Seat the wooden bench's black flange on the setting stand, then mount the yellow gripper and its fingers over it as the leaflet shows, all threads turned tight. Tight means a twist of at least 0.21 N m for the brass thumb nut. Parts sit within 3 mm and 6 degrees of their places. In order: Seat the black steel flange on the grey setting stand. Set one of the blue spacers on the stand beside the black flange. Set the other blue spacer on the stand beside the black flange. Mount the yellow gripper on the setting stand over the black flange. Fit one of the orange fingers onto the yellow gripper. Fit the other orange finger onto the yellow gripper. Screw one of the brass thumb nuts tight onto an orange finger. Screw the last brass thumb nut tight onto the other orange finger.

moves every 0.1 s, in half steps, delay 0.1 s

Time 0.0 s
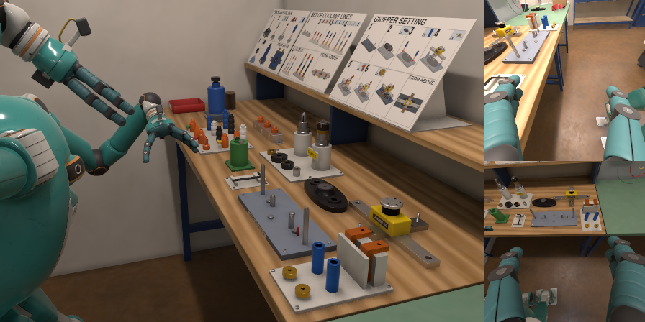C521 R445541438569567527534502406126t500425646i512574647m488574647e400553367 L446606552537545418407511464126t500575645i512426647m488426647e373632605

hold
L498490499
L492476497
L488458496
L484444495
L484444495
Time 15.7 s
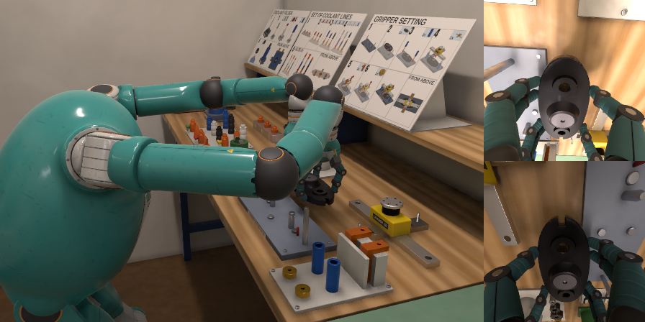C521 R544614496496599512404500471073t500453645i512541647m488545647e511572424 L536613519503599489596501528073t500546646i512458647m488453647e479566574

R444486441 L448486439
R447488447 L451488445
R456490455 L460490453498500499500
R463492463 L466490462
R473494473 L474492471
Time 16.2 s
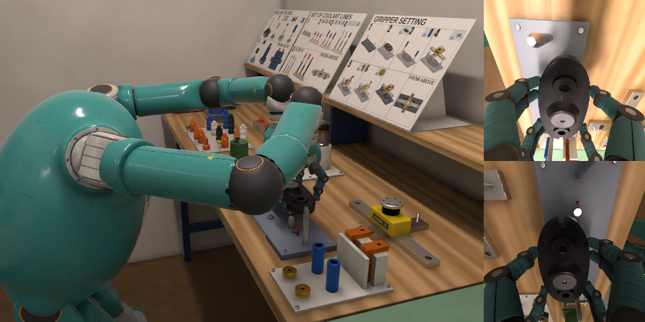C521 R530611480496599512404500471073t500452645i512541647m488545647e502569407 L523611504503599488596501527073t500546646i512458647m488453647e479566571

R480496480 L484494478
R487496491 L493496490
R494496498 L498496496500500500500
hold
hold
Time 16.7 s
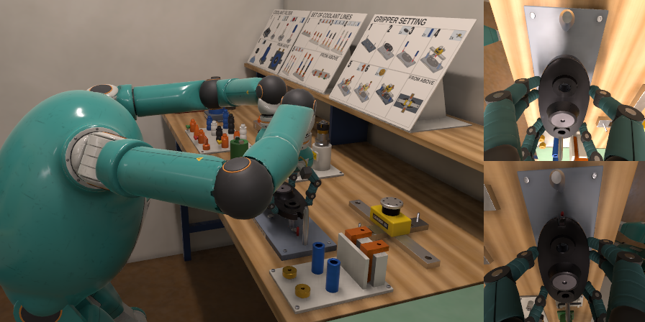C521 R526611476496599512404499471073t500452645i512541647m488545647e498567401 L518611499502599489596501527073t500546646i512458647m488453647e479566569

hold
R496498502497498500500 L499500502497498498500
R495502504496498499500 L496506502494496498500
R496508505 L499512502
R498510503498498499500 L502512501
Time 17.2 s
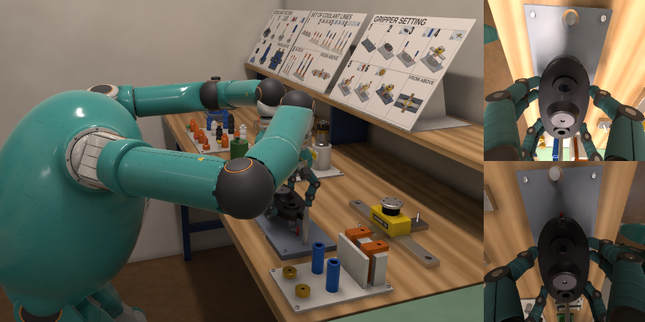C521 R526612476496599510404499471073t500452645i512541647m488545647e499568402 L518613500502599486596502528073t500546646i512458647m488453647e479567571

R499516502 L501516498
R497520500 L501520498
R499522502 L502520501
R499518502 L502516501
R499512502 L502512501
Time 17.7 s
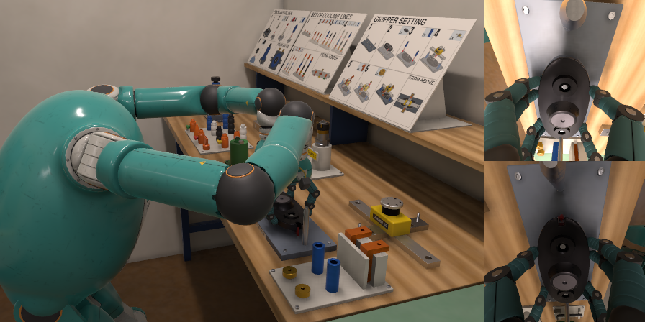C521 R526619476496600509404499471073t500452645i512541647m488545647e499570402 L518619500503599486596501528073t500546646i512458647m488453647e479571571

R499506502 L502506501
hold
hold
R499504502500500500500t500515499i500490499m500488499 L501504498498500499500t500486499i500512499m500513499
R499500502t500501500i500500501m500500501 L501502498t500501500i500501500m500501500
R499486502t500499500i500502500m500502500 L501486498t500501500i500499500m500498500
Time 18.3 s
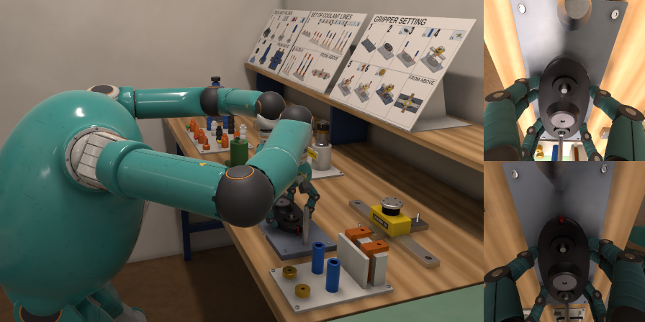C521 R526620476497599510404500471073t500452645i512541647m488545647e499571401 L518620500503599486596501528073t500546645i512458646m488453646e479572572

R499466502t500498500i500503500m500503500 L501466498t500502500i500497500m500497500
R496442499t500497500i500504499m500504499 L497442500t500503500i500497500m500497500
R494430498t500493500i500511500m500507500 L493432500t500507500i500490500m500493500
R490438497t500494500i500511500m500507500 L490438497t500508500i500490500
R488456496i500509500 L488456496i500492500m500496500
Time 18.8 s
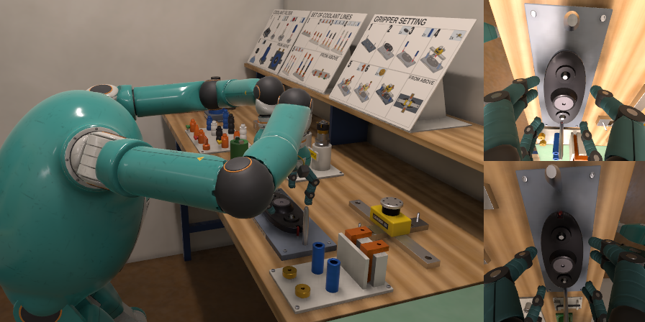C521 R525609476497599510404500471083t500447645i512546647m488550646e499567402 L517609499503599485596501528082t500551646i512453647m488449647e479566571

R491478496t500499500 L490478497t500503500
hold
L500500500
hold
B499500500
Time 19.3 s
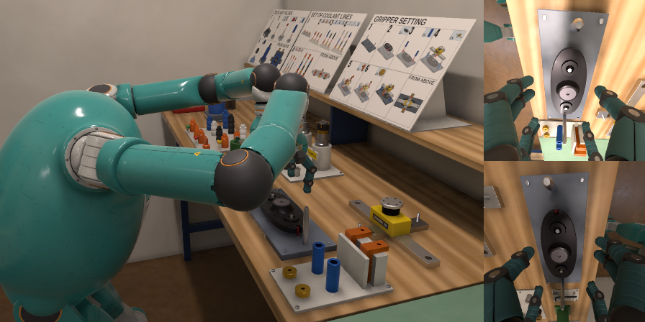C521 R523603475497599509404499471093t500444645i512555647m488554647e499565402 L516603499503599486596501528093t500556646i512446647m488445647e479562571

B494495500
B485488499
B475480499
B468474498
B464470498
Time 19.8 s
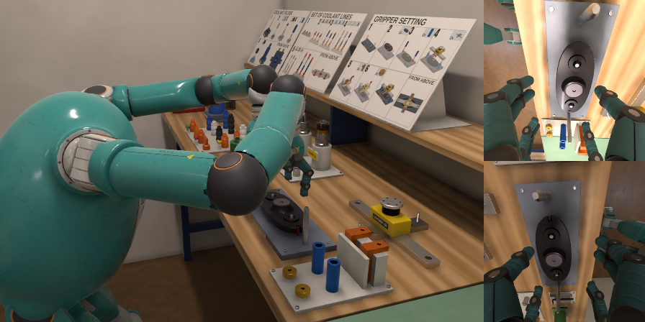C521 R519603470496600509404499471093t500444645i512555647m488554647e494565396 L512604493503599485596501528093t500556646i512446647m488445647e475562565

B465471498
B469474499
B476480499
B486489499
hold
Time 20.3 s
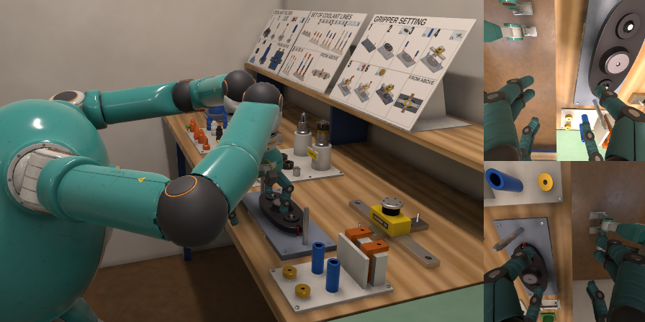C521 R506603449497599510404500471093t500444645i512555647m488555647e481565376 L499603472503599486596501527093t500556646i512446647m488445647e463562545

hold
hold
hold
hold
hold
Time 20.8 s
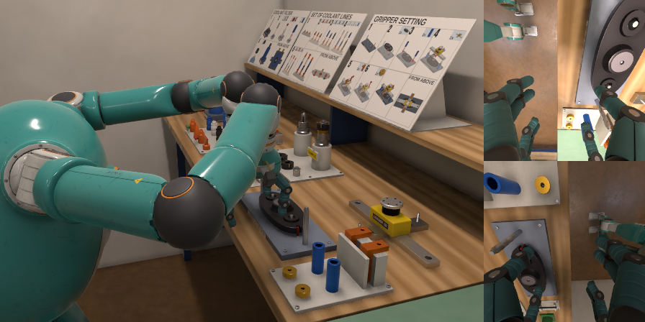C521 R506603449497599509404499472093t500444645i512555647m488555647e481565375 L499604472503599486596501527093t500556646i512446647m488445647e462562544

hold
R509502487504484491500t500505500i500498500m500498500 L499492524500498500500
R517504470507468480500t500513500i500489500m500489500 L496480549503496500500
R524506458510450470500t500513500i500488500m500488500 L492470578504494501500
R527510453510436460500i500488500m500488500 L487466602506492502500
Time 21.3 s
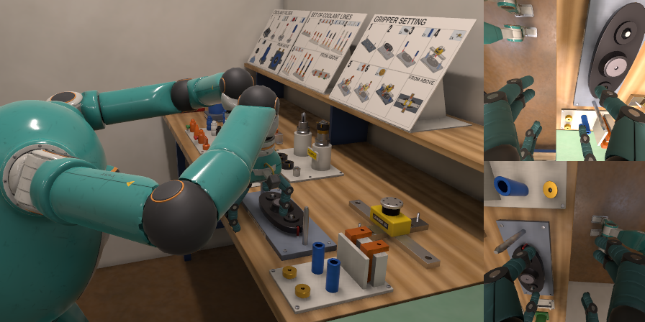C521 R508604445502599512408507461086t500449646i512552647m488552647e477564371 L498602477504599486596501529093t500556646i512446647m488445647e462562548

R529510450507430453500i500488500m500488500 L482466616507490500500e469466589
R528508451502428447500t500502500i500489500m500489500 L478468618507488500500e460462592
R528508451497428443500t500504500i500495500m500495500 L475472618507488500500e454468590
R527510453493430442500i500496500m500496500 L471480620509488502500e445468589
R527510453488434439500t500505500 L467484620509488502500e439470584
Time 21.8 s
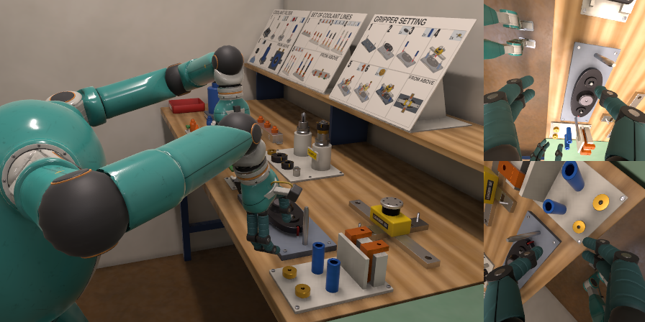C521 R516606432533590527461540417060t500458646i512535647m488535647e452551355 L494593507505600493593498538093t500556646i512446647m488445647e453554572

R530508452483438435500t500505500 L465484618509486502500
R532510449480442433500t500505500 L462492619509486502500
R535510449477448433500t500505499i500495499m500495499 L461494618509486502500e425486569
R530506452475458442500t500502500i500499500m500499500e476500492 L459496614510486500500e417478563
R522506459479468455500e482530477 L457500610510486500500e416486557
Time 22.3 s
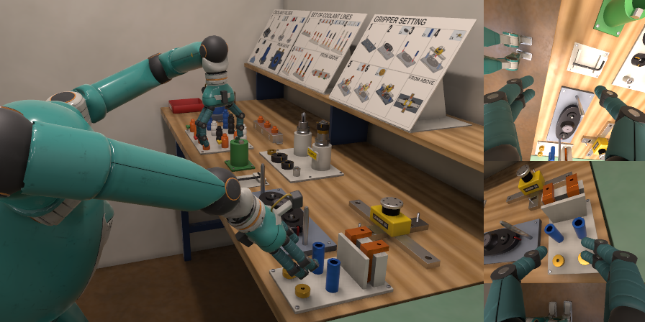C521 R525609419562567541533524409050t500465645i512533647m488533647e434535355 L484590540505600501587495549094t500556646i512446647m488445647e434549594

R518504471486480468500i500502500m500502500e487536478 L454506610510486500500
R512506484491490481500 L452510613510486500500
R506502492494496491500m500501500 L449512614510486497500
L446516611510486497500
L444524607508486499500
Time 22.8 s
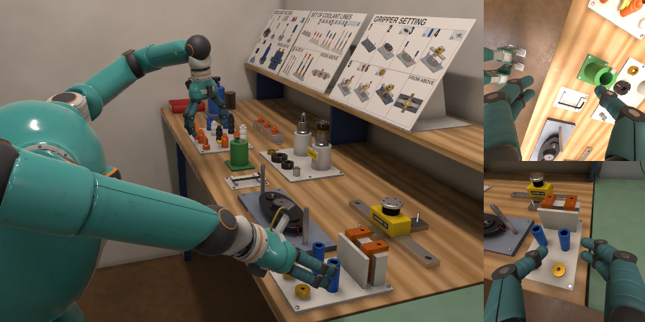C521 R529610412570555545553501415050t500466645i512533646m488533646e431541351 L472591571506599510580489559094t500556646i512446647m488445647e410549609

L440528605508486499500
L437534603511486498500
L435540599510486497500
L434548593510486497500
L432554586510486497500
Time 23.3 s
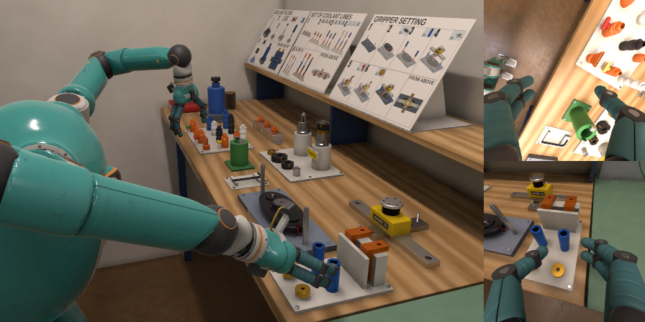C521 R529610412570555545553501415050t500466645i512533646m488533647e431541351 L455600600506598519571482568094t500556646i512446647m488445647e382550615

L429562580508486496500
L428570571508488496500
L426580560508488496500
L427588548508490496500
L431592534508490496500e459492482
